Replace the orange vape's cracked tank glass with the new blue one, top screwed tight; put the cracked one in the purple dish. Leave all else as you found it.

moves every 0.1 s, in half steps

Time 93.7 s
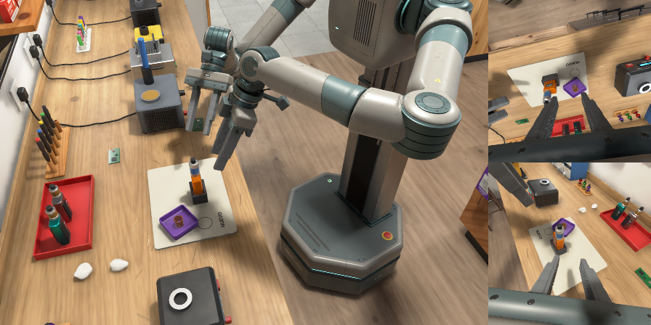C544 R461685468474571434407500536044e488694575 L478672425459591488517495402051e578616388

hold
hold
hold
hold
hold
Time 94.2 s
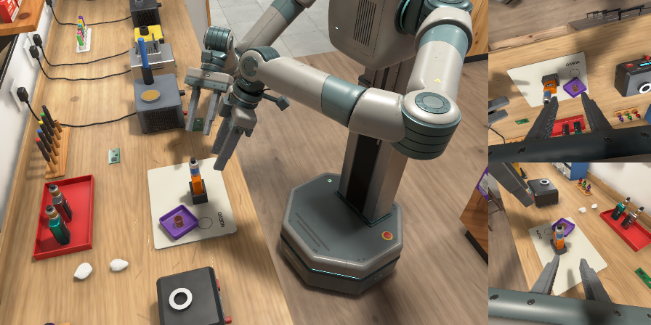C544 R461685468474571434407500536044e488694575 L478672425459591488517495402051e578616388

done
